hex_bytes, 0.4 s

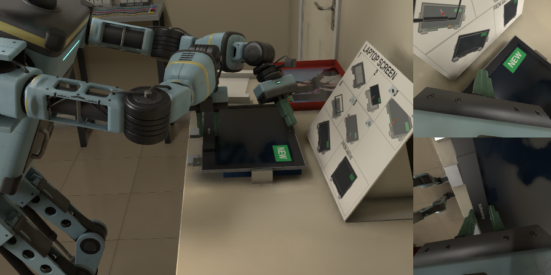R -26 607 1241, 1 100 1, 100 -1 -1, 30. L 196 588 1239, 35 73 -58, -85 0 -52, 0. Base. Camera 657, -2 45 89, 100 5 0

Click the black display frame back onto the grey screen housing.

8008008007F98018168BB8047FD7FE8018057F9A2E800800800
